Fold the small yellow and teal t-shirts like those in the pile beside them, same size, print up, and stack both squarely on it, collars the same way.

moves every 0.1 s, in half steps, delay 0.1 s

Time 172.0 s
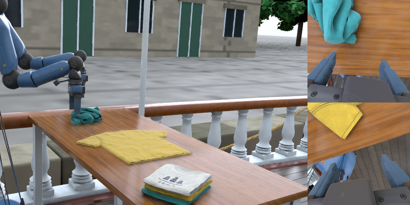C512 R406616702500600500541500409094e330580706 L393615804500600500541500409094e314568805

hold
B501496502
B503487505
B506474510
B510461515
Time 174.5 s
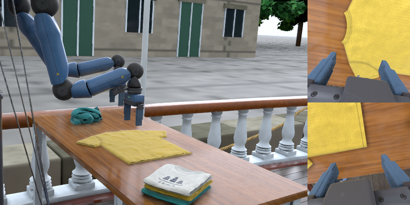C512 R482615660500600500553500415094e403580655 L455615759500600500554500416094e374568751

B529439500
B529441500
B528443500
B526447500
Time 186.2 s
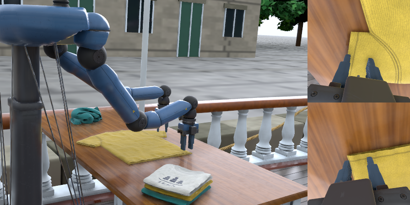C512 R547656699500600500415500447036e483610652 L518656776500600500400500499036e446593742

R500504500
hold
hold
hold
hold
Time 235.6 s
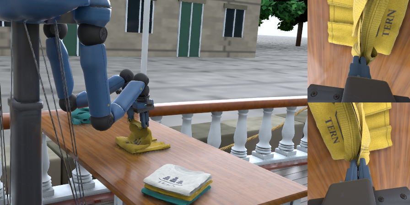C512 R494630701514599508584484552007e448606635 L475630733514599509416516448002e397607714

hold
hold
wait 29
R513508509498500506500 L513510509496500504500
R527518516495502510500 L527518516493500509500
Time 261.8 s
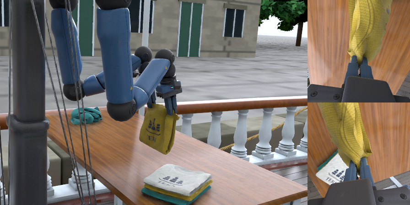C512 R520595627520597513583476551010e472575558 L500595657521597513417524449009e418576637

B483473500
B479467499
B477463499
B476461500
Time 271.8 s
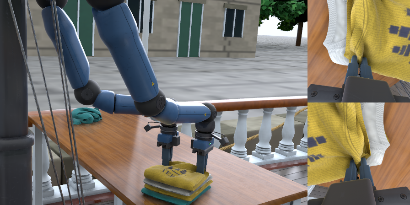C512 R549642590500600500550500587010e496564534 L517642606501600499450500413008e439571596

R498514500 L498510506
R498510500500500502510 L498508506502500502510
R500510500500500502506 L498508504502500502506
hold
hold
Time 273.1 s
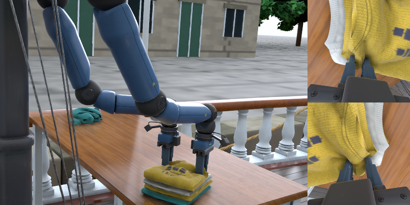C512 R549643591500600500550500587030e496564535 L517643607501600499451500413024e439571596

R505500508500500500507 L504504506500500502508
R506500506 L501504508
R504502506500500500507 L502504506502500500507
R503502508 L504504506
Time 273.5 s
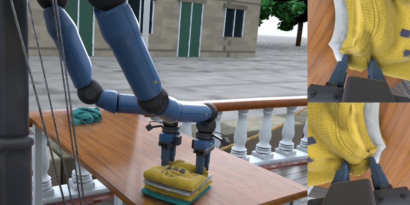C512 R550643592500600500550501587044e498562537 L518643609500600499451499413044e440570597

R505502508500500500508 L504504506500500500508
R505500508 L503504508
R504502506500502500507 L503504508500500500508
R506502506 L503502508
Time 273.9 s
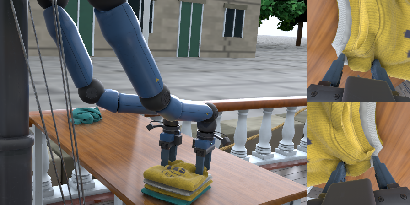C512 R551643594499600499550501587059e499561539 L519643611500600499451499413059e441570598

R506500506502500500500 L504502506
R505500508 L503502508
R504500506 L503500508
R502486504 L504490506
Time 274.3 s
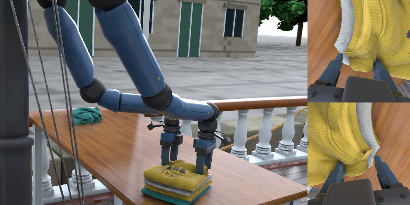C512 R552643595499600500550500587066e501559540 L520643612500600499451499413067e443569598

R502472504 L502476504
R502468502 L500468500
R500466500 L500466498
R500466498 L500464498
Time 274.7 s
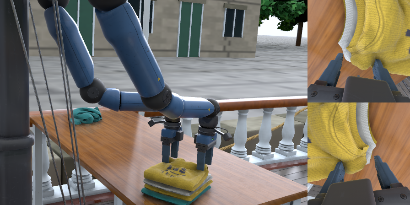C512 R553638596499600500550500587066e500560539 L520638613500600499451499413066e442570598

R500468498 L500466500
R500482500 L500480500
hold
R500500500
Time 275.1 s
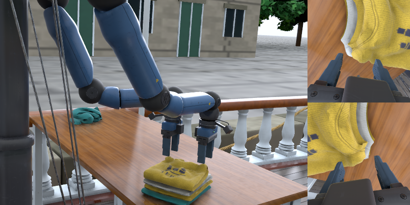C512 R553632596500600500550500587066e499561538 L520632613500600500451500413066e441570598

hold
R498500498500500500487 L500500498502502500487
R491500487502500498500 L495500488504502498500
R486500477506500494475 L490500477506500496475
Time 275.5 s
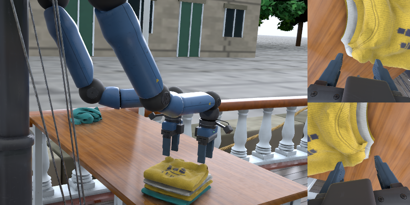C512 R553632596499600500550500587066e499561538 L520632613500600500450500413066e442570598

R484498471508500495500 L486498473510500495500
R484498471510500495470 L484498471510500495479
R484500473508500495500 L486500471508500495500
R484500473508500495487 L488500471508500495487
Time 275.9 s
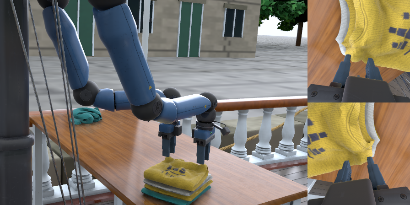C512 R550632590503600506550493586029e492568530 L517632607503600507450507414029e436572595

R486500473508500495500 L488500473508502495500
R488502475508500495500 L488500475508502495500
R491508485 L491508485
R496516494 L498516494
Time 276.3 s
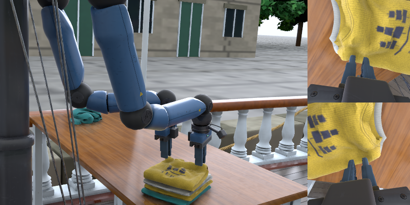C512 R546632585508599513550485586016e485572521 L515632601507599513450515415016e430574592

R500520500 L500520500
R500522502 L500520502
R500520500 L500520502
R500518500 L500520500
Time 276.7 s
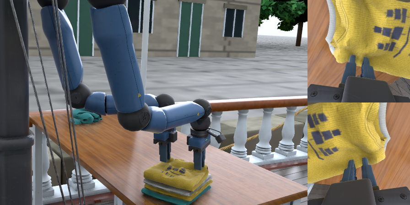C512 R546636584508599513550485586016e484572520 L515636600508599514450516415016e430574592

R500518500 L498518498
R498518500 L498516498
R498510498 L500510500
hold
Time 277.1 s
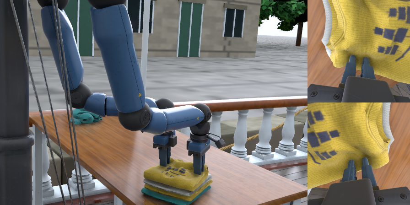C512 R546640584508599513550485586016e485572521 L514640600508599514450516415016e430574592

L500500500
hold
R500500500
hold
L500502500
R500502500
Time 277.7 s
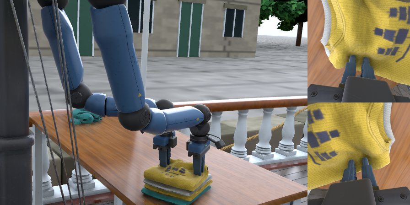C512 R546640584508599513550485586016e485572521 L515641600508599514450516415016e431574592

L500502500
R500502500
R500502502 L500502500
R500502500
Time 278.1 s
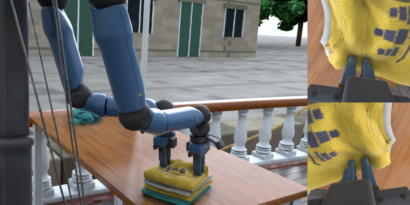C512 R546641584508599513550485586016e485572521 L515641600508599514450516415016e431574592

R500502500 L500502502
R500502500 L500504502
R500502500
R500502500
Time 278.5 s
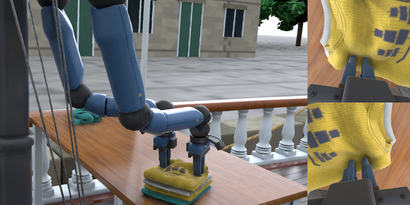C512 R546642584508599513550485586016e485572521 L515642601508599514450516415016e431574592

R500502500
L500502500
R500502500
L500502500
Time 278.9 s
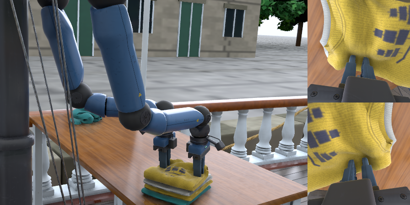C512 R546642584508599513550485586016e485572521 L515642601508599514450516415016e431574592

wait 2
R500500500500500500508 L500500500500500500508
L500502500500498500500
R500500502502498500515 L500502500500498500515
R502500504 L502500504
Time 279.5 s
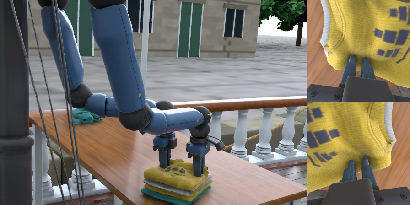C512 R546642584508599513550485586016e485572521 L515642601508599514451516415016e431574592

R504500506500500500523 L504500506500500500523
R505500508498500500500 L503500508498500502500
R505500508496500502507 L503502508496500502508
R505500508494500504500 L505502508496500502500
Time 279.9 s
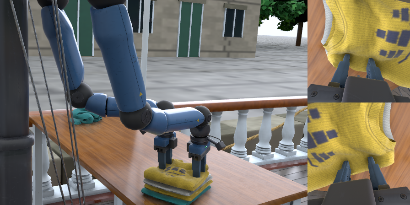C512 R547642585508599513549485586039e486572522 L515642602507599513451515414038e432574592

R504502506494500504508 L506502506496500504508
R505500508 L505502508496500504500
R504502506498500502508 L503502508496500502508
R505500508496500502500 L503500508496500502500
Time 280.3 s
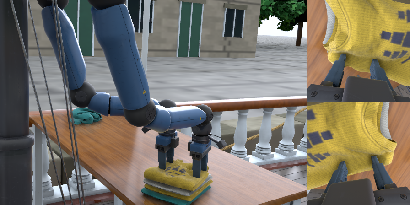C512 R548642587506599510549489586054e489570525 L516642603505599510450511414054e434573593

R504500506496500502508 L504500506498500502508
R504500506 L505500508
R505502508498500502508 L505502508498500502507
R505500508 L505500508
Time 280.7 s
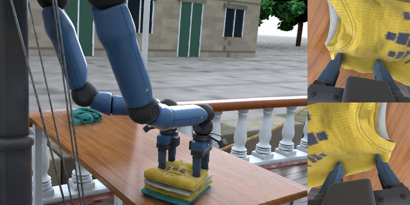C512 R548642588504600507549491587069e491569528 L517642605504600508450509414070e436572594

R504502506498500502507 L503500508498500500508
R505500508 L506500506
R505500508500500500508 L506500506500500500508
R503500508500500500500 L505500508500500502500
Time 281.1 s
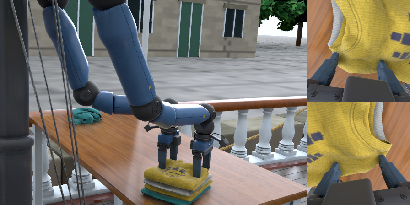C512 R549642590503600506549493587084e493567531 L518642607504600506450507414084e437572595

R504500506 L503502508
R506500506498500500500 L503500508498500500500
R506500506 L506500506
R502500506 L504500504
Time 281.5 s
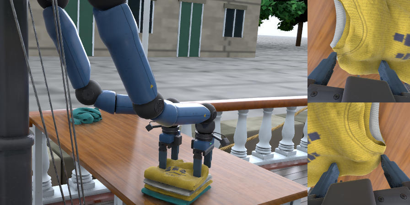C512 R550642592503600505549494587092e495565533 L519642608503600505450505414092e439571596

R500496504 L502498502
R500484500 L500484500
R500470498 L500468500
R500462500 L500462500
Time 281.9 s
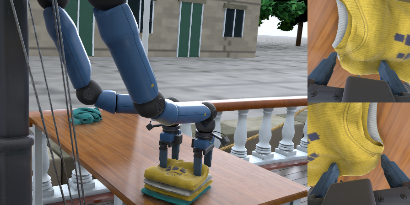C512 R551641592503600505549494587092e495565533 L519640609503600505450505413092e439571596

R498462500 L500462500
R498464500 L498464500
R500466500 L498466500
R500478500 L500478500
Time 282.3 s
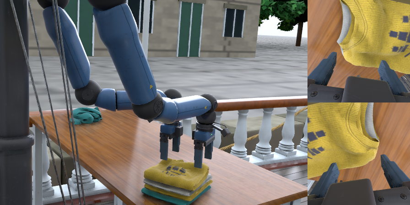C512 R551632592503600505549494587092e494566532 L519632609503600505450506414092e438571596

hold
hold
hold
R498492498502504502500 L497492510500512500497
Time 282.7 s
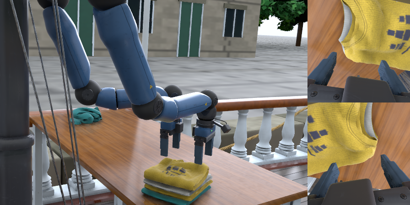C512 R551630592503600505549494587092e494566532 L520629609503600505450506414092e438571596

R494482498502508502495 L494484520498524502495
R492480497502508502500 L494480522498528502500
R492480497502506502493 L494480522498528500500
R492482495502508502500 L494482522498528500496
